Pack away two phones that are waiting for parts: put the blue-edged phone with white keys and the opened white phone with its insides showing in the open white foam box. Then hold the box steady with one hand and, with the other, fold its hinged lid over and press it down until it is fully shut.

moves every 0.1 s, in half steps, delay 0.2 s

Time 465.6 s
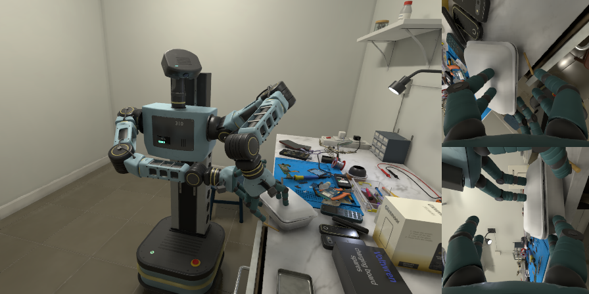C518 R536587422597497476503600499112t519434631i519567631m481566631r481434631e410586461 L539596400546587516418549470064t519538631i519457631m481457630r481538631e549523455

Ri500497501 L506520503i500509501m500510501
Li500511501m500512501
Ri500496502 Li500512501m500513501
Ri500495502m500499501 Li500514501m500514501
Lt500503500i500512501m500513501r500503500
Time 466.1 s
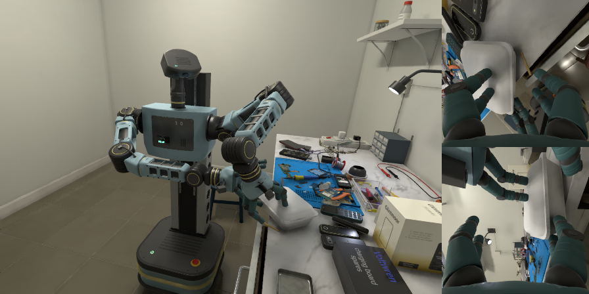C518 R536587422597497476503600499112t519434631i519568630m481567631r481434631e411586461 L539597400547586517419550471066t519538631i519456630m481455630r481538631e548523454

R492500503m500498501 L509506503t500513500i500502503m500503503r500513500
R473500508i500494502 L509486503i500500503m500501503
R450498513 L506462497i500499503m500500503
R430494520i500499500m500500499 L501438490i500498501m500499502
R410488526i500502499 L493412478i500496499m500496500
R395486531i500503499 L487396467i500495498m500495498
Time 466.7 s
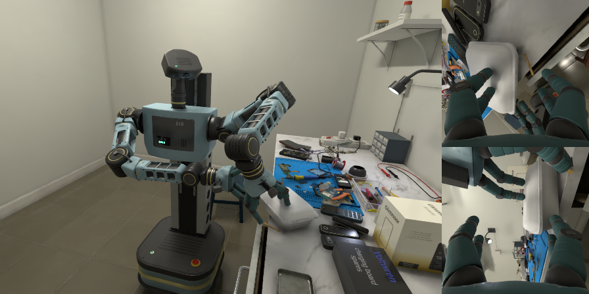C518 R530587424597497476503600500112t519434631i519563632m481565632r481434631e404595463 L540592399545588517417548470079t519550631i519455633m481455633r481550631e549522456

R396488529m500501500 L487398464m500495498
R410488526 L489410465i500497499
R437492521 L492436476m500498499
hold
R488498508
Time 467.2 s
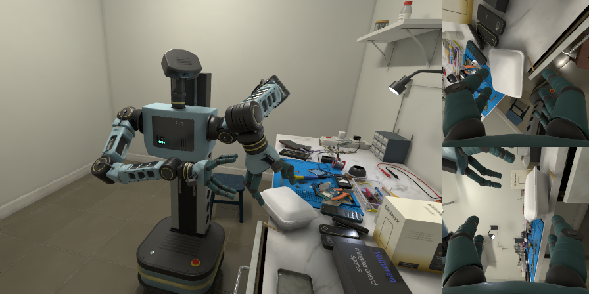C518 R509585429597497475503600499112t519434631i519566631m481566631r481434631e387604469 L538572392544588516417547470084t519550631i519450631m481450631r481550631e542518454

L499496501
hold
hold
hold
hold
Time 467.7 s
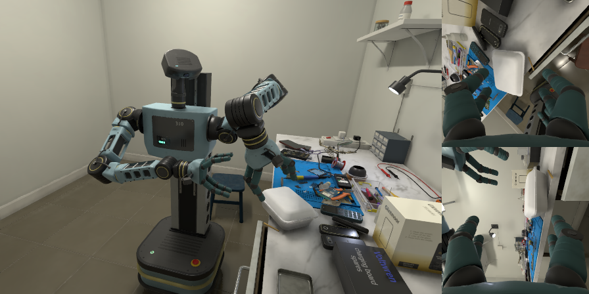C518 R508585429597497476503600499112t519434631i519566631m481566631r481434631e385603469 L538571391544588516417547470084t519550631i519450631m481450631r481550631e541518454

hold
hold
hold
hold
hold
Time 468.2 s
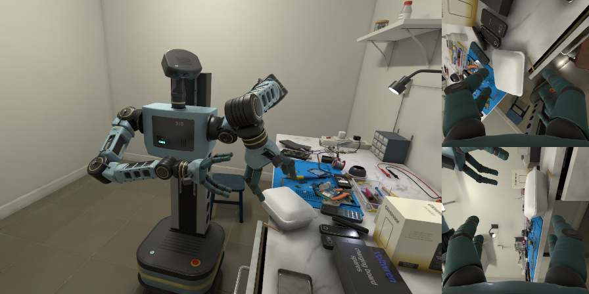C518 R508585429597497476503600499112t519434631i519566631m481566631r481434631e385603469 L538571391544588516417547470084t519550631i519450631m481450631r481550631e541518454

hold
hold
hold
hold
hold
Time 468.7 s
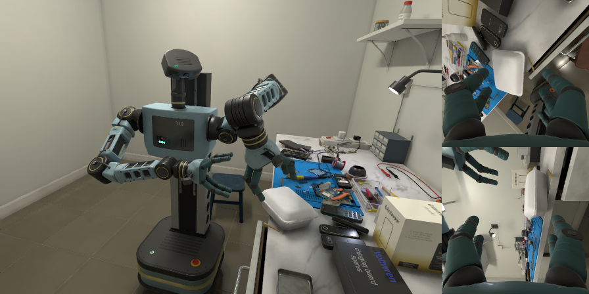C518 R508585429597497476503600499112t519434631i519566631m481566631r481434631e385603469 L538571391544588516417547470084t519550631i519450631m481450631r481550631e541518454

done
